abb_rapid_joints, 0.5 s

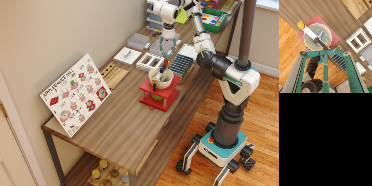R joints 58 133 -14 119 -45 102 -20, 275 -373 1056, 0 0 -100, -85 -53 0, 0, tips 0 -5 199, 6 4 199, -4 3 198. Torso joints 156. Base. Camera 1375 553 2119, -50 -53 -69, -73 69 0
MoveAbsJ [57.9,133.3,-14.1,119.3,-44.7,101.8,-19.9], vmax, fine, tool0;
g_MoveTo 0.0;
Set_thumb [0.0,-4.9,199.1];
Set_index [5.9,3.7,198.5];
Set_middle [-4.1,3.4,198.5];
Set_torso [155.8];
Set_base [0.0,0.0,0.0];

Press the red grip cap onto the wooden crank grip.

MoveAbsJ [57.6,133.4,-13.6,118.5,-44.3,102.5,-20.4], vmax, fine, tool0;
Set_thumb [0.0,2.2,197.3];
Set_index [-5.2,-3.2,195.7];
Set_middle [6.9,-3.9,195.7];
Set_torso [154.4];
Set_base [-0.1,-0.1,0.0];
